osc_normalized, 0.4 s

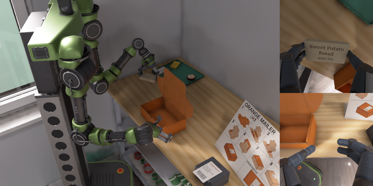R 454 -188 119, 66 40 -64, 53 -85 2, 51, tips 0 -35 131, 12 33 132, -12 33 132. L 394 342 116, -1 3 -100, 86 -51 -3, 100, tips 0 59 145, 12 -58 147, -12 -58 147. Base. Camera 355 -1387 1296, -1 80 -60, 100 -3 -6

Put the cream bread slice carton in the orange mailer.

[0.000, -0.002, 0.000, 0.000, 0.000, 0.000, 0.20, 0.000, 0.000, 0.000, 0.000, 0.000, 0.000, 0.000, 0.000, 0.000, -0.234, -0.611, 0.017, -0.012, -0.004, -0.593, -0.35, 0.000, 0.000, 0.000, 0.000, 0.000, 0.000, 0.000, 0.000, 0.000, 0.000, 0.000, 0.000]
